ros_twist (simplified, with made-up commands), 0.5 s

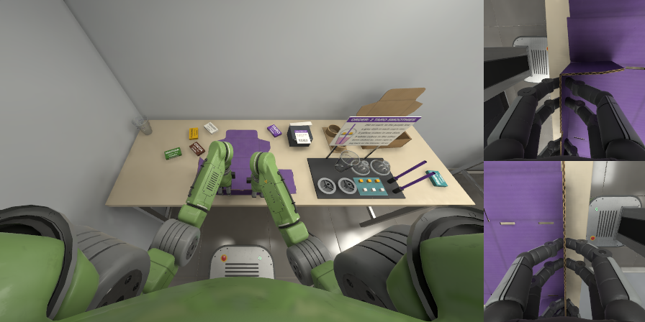R 400 -71 62, 2 0 -100, -100 -2 -2, 0, tips 19 -6 146, 18 6 145, -18 6 145, -18 -6 145. L 400 77 61, -19 0 -98, 98 -1 -19, 0, tips 18 6 145, 18 -6 146, -18 -6 146, -18 7 146. Base. Head 0 57. Camera 102 0 784, 54 0 -84, 0 -100 0

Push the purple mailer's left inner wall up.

right_twist: {linear: {x: 0.000, y: 0.000, z: 0.007}, angular: {x: 0.00, y: 0.03, z: 0.00}}
right_gripper: {position: 0.002}
right_thumb: {thumb_x: 0.000, thumb_y: -0.058, thumb_z: 0.035}
right_index: {index_x: 0.000, index_y: 0.080, index_z: 0.053}
right_middle: {middle_x: 0.000, middle_y: 0.076, middle_z: 0.051}
right_ring: {ring_x: 0.000, ring_y: -0.078, ring_z: 0.055}
left_twist: {linear: {x: 0.004, y: -0.001, z: -0.013}, angular: {x: 0.00, y: 0.04, z: 0.00}}
left_gripper: {position: 0.000}
left_thumb: {thumb_x: 0.000, thumb_y: 0.000, thumb_z: 0.000}
left_index: {index_x: 0.000, index_y: 0.002, index_z: -0.002}
left_middle: {middle_x: 0.000, middle_y: 0.000, middle_z: 0.000}
left_ring: {ring_x: 0.000, ring_y: 0.000, ring_z: 0.000}
cmd_vel: {linear: {x: 0.000, y: 0.000}, angular: {z: 0.000}}
head: {pan: 0.00, tilt: 0.00}
